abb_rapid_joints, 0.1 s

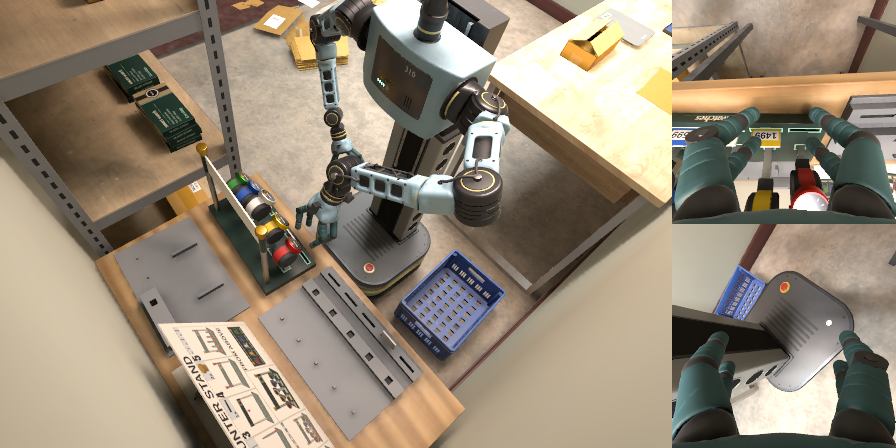R joints -24 52 -61 89 120 -9 7, 63 -168 562, 6 61 -79, 63 -64 -45, 112, tips 19 -66 131, 19 66 131, -19 66 131, -19 -66 131. L joints 103 41 -118 116 66 -63 -9, 487 130 906, 38 -1 -92, 4 100 0, 50, tips 19 34 131, 19 -33 131, -19 -34 131, -19 33 131. Torso joints 696. Base. Camera 860 562 1880, -39 -36 -85, -78 62 9
T_ROB_R: MoveAbsJ [-23.6,52.1,-61.0,88.6,120.0,-8.5,7.1], vmax, fine, tool0;
T_ROB_R: g_MoveTo 111.7;
T_ROB_R: Set_thumb [18.6,-66.0,131.1];
T_ROB_R: Set_index [18.6,65.9,131.1];
T_ROB_R: Set_middle [-18.6,65.9,131.1];
T_ROB_R: Set_ring [-18.6,-65.9,131.1];
T_ROB_L: MoveAbsJ [103.1,40.7,-118.2,116.4,66.1,-62.5,-9.2], vmax, fine, tool0;
T_ROB_L: g_MoveTo 50.4;
T_ROB_L: Set_thumb [18.9,33.5,130.8];
T_ROB_L: Set_index [18.6,-33.1,130.7];
T_ROB_L: Set_middle [-18.6,-34.0,130.8];
T_ROB_L: Set_ring [-18.6,33.0,130.6];
Set_torso [696.4];
Set_base [0.0,0.0,0.0];

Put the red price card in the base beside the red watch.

T_ROB_R: MoveAbsJ [-23.6,52.1,-61.1,88.7,119.9,-8.3,7.2], vmax, fine, tool0;
T_ROB_R: Set_thumb [18.6,-65.8,131.2];
T_ROB_R: Set_index [18.6,65.7,131.2];
T_ROB_R: Set_middle [-18.6,65.7,131.2];
T_ROB_R: Set_ring [-18.6,-65.7,131.2];
T_ROB_L: MoveAbsJ [108.5,57.5,-120.5,126.3,66.9,-64.5,-17.0], vmax, fine, tool0;
T_ROB_L: g_MoveTo 50.7;
T_ROB_L: Set_thumb [18.9,33.1,130.9];
T_ROB_L: Set_index [18.6,-32.9,130.7];
T_ROB_L: Set_middle [-18.6,-34.2,130.6];
T_ROB_L: Set_ring [-18.6,33.4,130.6];
Set_base [0.1,0.0,0.0];
